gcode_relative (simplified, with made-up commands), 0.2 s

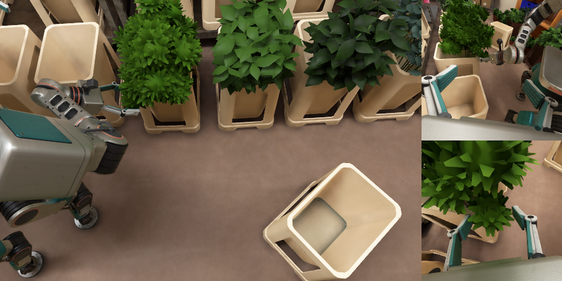R 547 -59 337, 73 -27 -63, -34 -94 1, 94. L 359 261 582, 38 -82 -42, -91 -42 0, 144. Camera 399 -673 1237, 25 31 -92, 73 -68 -3

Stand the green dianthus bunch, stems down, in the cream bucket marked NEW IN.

T1 G91 G1 X-6.5 Y4.5 Z20.3 A0.9 B1.1 C-0.2 S77.6
